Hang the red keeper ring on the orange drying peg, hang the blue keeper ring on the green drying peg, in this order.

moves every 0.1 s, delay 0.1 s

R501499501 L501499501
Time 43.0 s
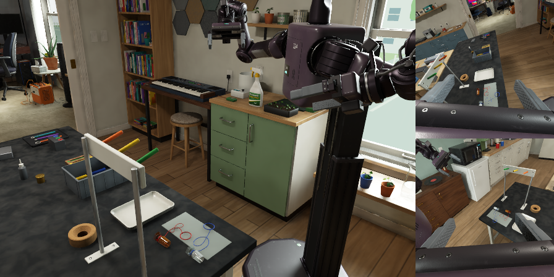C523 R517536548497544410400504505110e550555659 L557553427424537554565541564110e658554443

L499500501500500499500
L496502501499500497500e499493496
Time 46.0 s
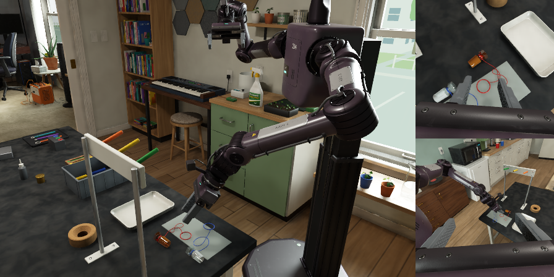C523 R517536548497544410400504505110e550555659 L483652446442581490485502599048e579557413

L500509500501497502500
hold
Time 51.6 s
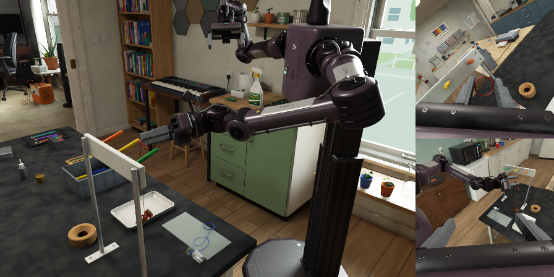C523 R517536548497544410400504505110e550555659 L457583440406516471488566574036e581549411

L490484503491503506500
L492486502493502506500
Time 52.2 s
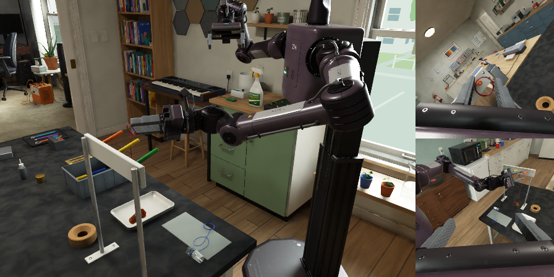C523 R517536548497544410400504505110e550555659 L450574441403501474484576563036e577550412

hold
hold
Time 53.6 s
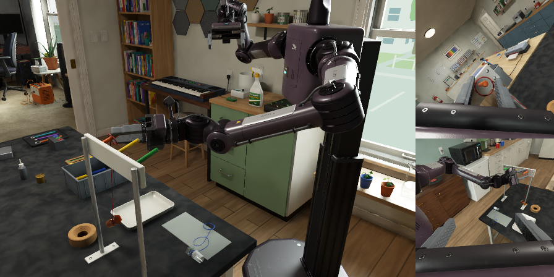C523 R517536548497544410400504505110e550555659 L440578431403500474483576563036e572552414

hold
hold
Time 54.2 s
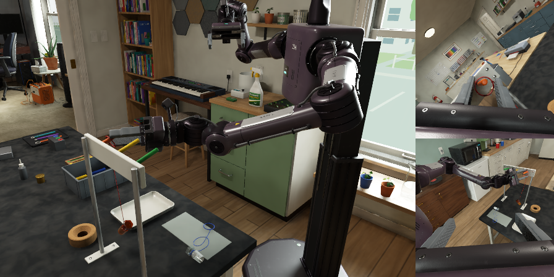C523 R517536548497544410400504505110e550555659 L440579431403500474484576563036e572552414

hold
L502499501500500500512
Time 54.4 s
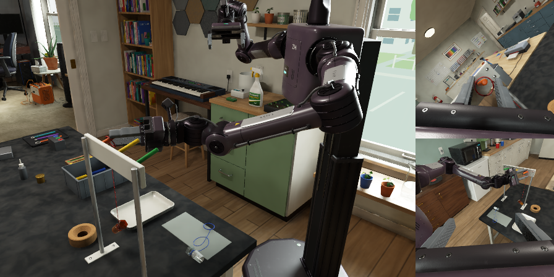C523 R517536548497544410400504505110e550555659 L440579431403500474484576563036e572552414

hold
hold
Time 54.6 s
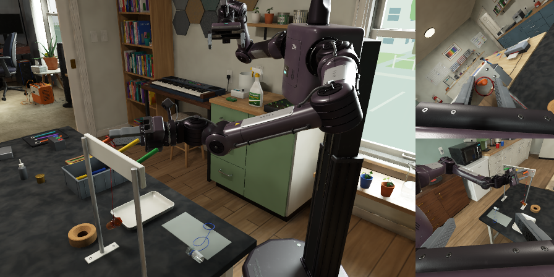C523 R517536548497544410400504505110e550555659 L440579431403500474484576563036e572552414

hold
hold
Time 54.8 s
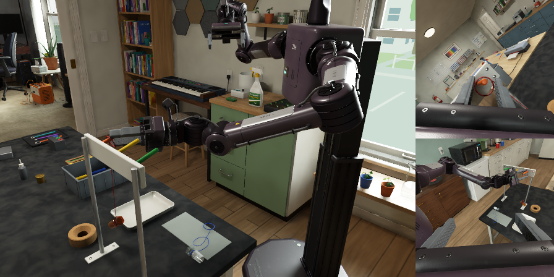C523 R517536548497544410400504505110e550555659 L440579431403500474484576563048e572552414

hold
hold
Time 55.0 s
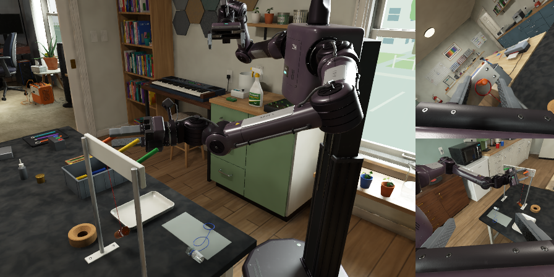C523 R517536548497544410400504505110e550555659 L440579431403500474484576563048e572552414

hold
L504497504
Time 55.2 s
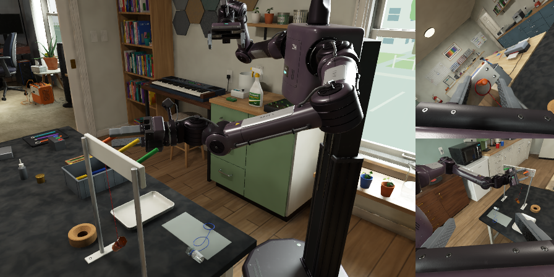C523 R517536548497544410400504505110e550555659 L440579431403500474484576563048e572552414

L508496508
L514493513
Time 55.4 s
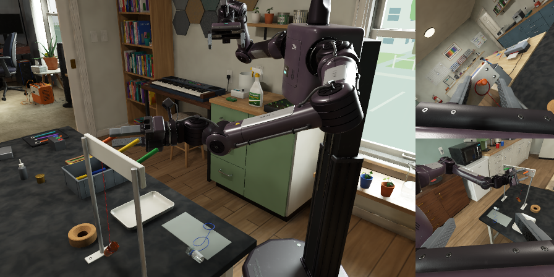C523 R517536548497544410400504505110e550555659 L441578432403500474484576563048e573552414

L519492518
L523493521501499500500
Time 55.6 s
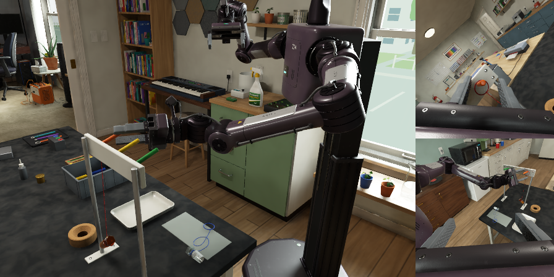C523 R517536548498544410400504505110e550555659 L444577435403500474484576563048e575551413

L525499521503497499500
L524508517506495498500
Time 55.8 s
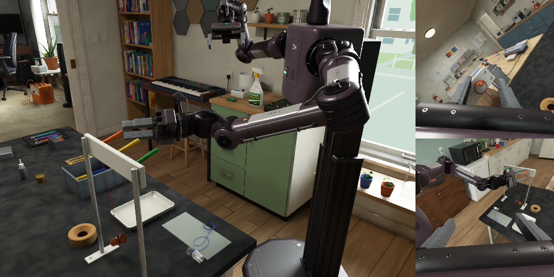C523 R517536548498544410400504505110e550555659 L449576440404501473483575564048e576551413

L522517513509493497500
L521525510511491497500e489509506
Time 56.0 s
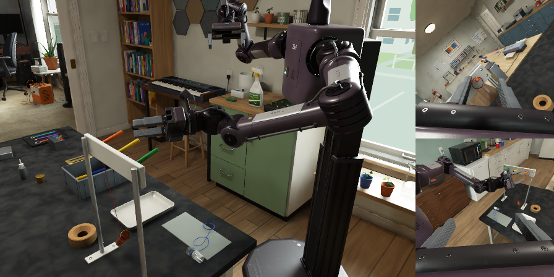C523 R517536548497544410400504505110e550555659 L454578443405505469482572567048e575553413

L521531507513490496500e486511507
L521533506514489496500
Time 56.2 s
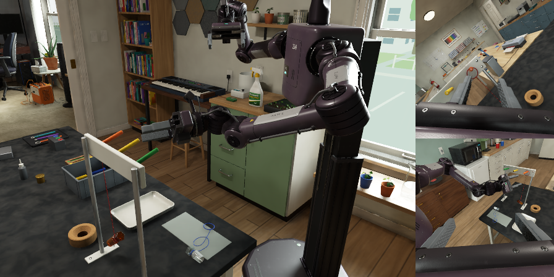C523 R517536548498544410400504505110e550555659 L459585445408511463479566572048e573555414

L521533506513489496500
L521532506513489496500
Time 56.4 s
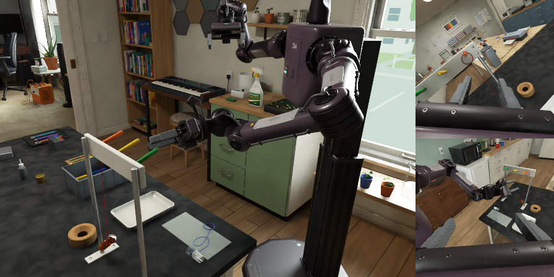C523 R517536548498544410400504505110e550555659 L463593447411518457475559577048e570558416

L521532506514489496500
L521533506514489496500e487512510
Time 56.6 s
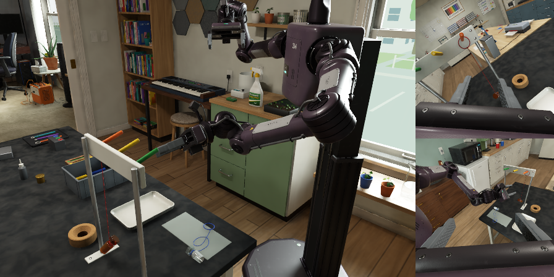C523 R517536548497544410400504505110e550555659 L468600448416525452470551580048e568561418

L521533506513489496500e485506509
L521533506513489496500e490503506
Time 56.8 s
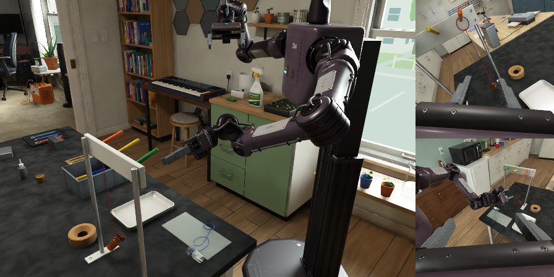C523 R517536548497544410400504505110e550555659 L472608449421533449465543583048e565563420

L521533506513489496500e498507504
L522533506513489496500e507514503
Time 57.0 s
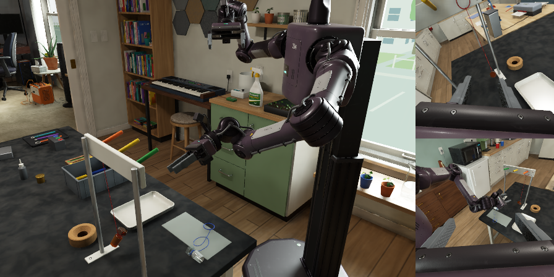C523 R517536549497544410400504505110e550555659 L477615450426541446459536584048e564564421

L523532506514489496500
L523532507514490496500
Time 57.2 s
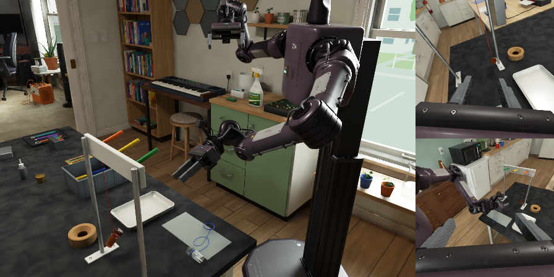C523 R517536548498544410400504505110e550555659 L481623451432549445453528583048e567568422

L523533507514490496500
L522534506513489496500
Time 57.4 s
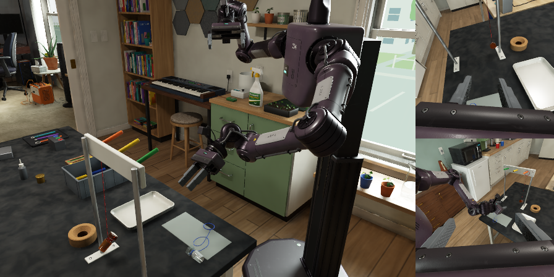C523 R517536548497544410400504505110e550555659 L486630453438557446447521582048e573576423

L522533506513490496500
L522533506514490496500
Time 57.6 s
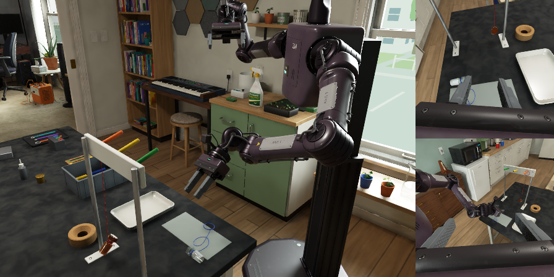C523 R517536548497544410400504505110e550555659 L490638454445564447441514579048e580583426

L522533505513490496500
L520530505512490496500
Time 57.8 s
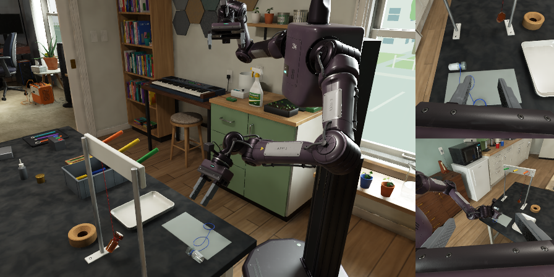C523 R517536548498544410400504505110e550555659 L495646455451572450435508575048e588591431

L517525504511492497500e531528529
L513518502507494498500e523520524
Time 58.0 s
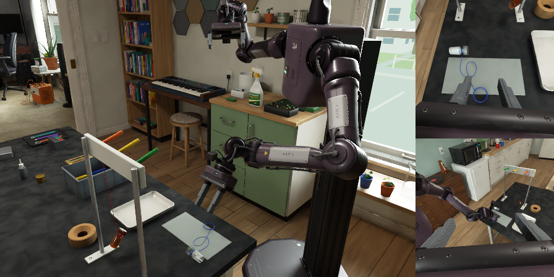C523 R517536548497544410400504505110e550555659 L499652457457578454430503571048e596597437

L508511501504496499500e512511515
L503504501
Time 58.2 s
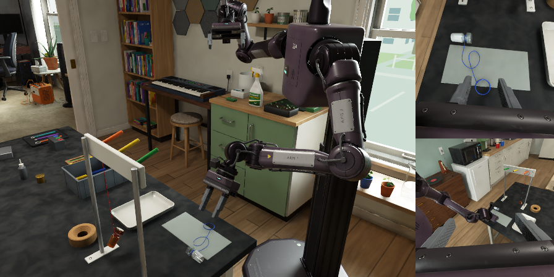C523 R517536549498544410400504505110e550555659 L501655457459580456427501569048e598599439

L501501500501500500500
hold
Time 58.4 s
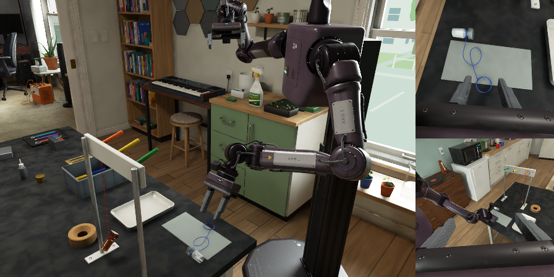C523 R517536549498544410400504505110e550555659 L502657457460581456426500568048e600600441

hold
hold
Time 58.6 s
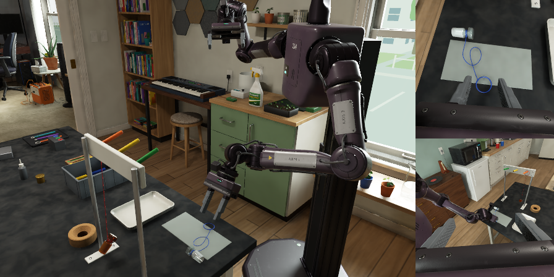C523 R517536548498544410400504505110e550555659 L502657457460581457427500568048e600600442

L500502500499500500500
L500505499
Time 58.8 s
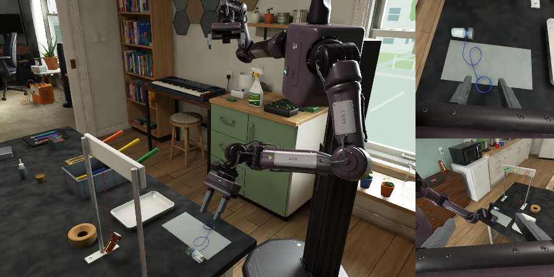C523 R517536549497544410400504505110e550555659 L502657457460581457427500568048e599600441

L499510497499499499500
L499513497
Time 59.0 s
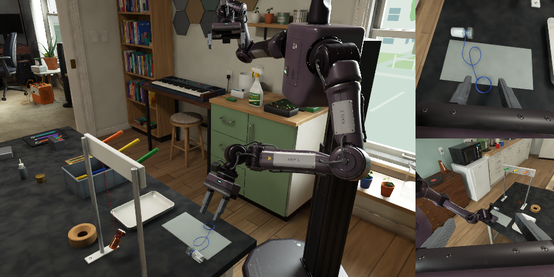C523 R517536549497544410400504505110e550555659 L502659457461581456426501568048e599601442

L499512498499500499500
L501510499
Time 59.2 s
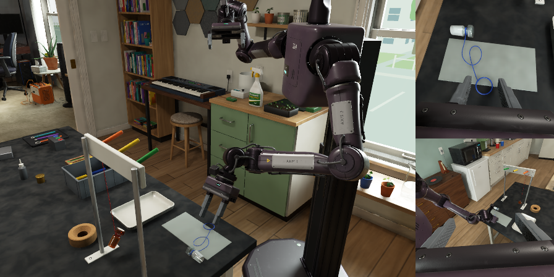C523 R517536549497544410400504505110e550555659 L501662456462581455426502567048e598602443

L501508499
L501507500
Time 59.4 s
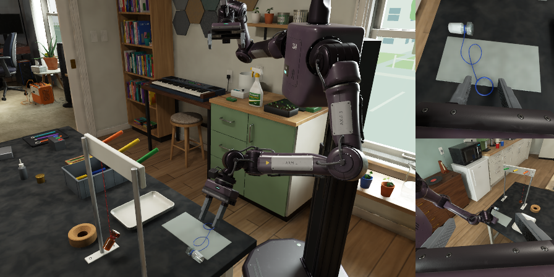C523 R517536549497544410400504505110e550555659 L501664456462581455426503567048e599602444

L501505500
L501502500
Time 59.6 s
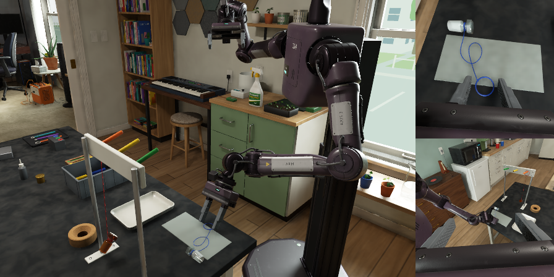C523 R517536549497544410400504505110e550555659 L501666456462581455426503567048e599603445

L501501500
hold
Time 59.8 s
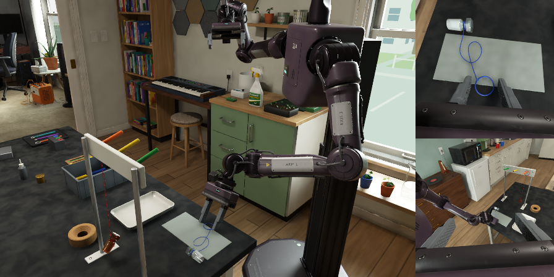C523 R517536549497544410400504505110e550555659 L501666456462581455426503567048e599603445

hold
L501501500500500500460
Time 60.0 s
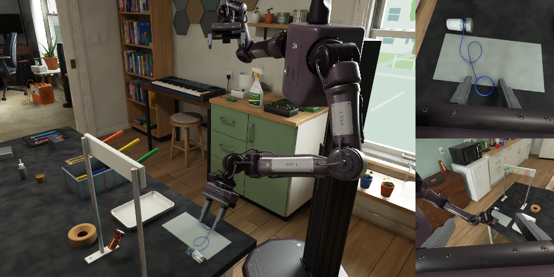C523 R517536549497544410400504505110e550555659 L501666456462581455426503567048e599603445

L501501500500500500460
L501501500500500500460
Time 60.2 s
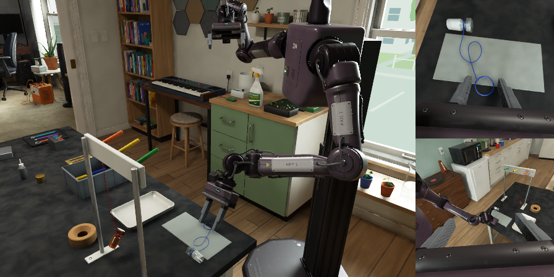C523 R517536549497544410400504505110e550555659 L501666456462581455426502567048e599603445

hold
L501500499500500499460
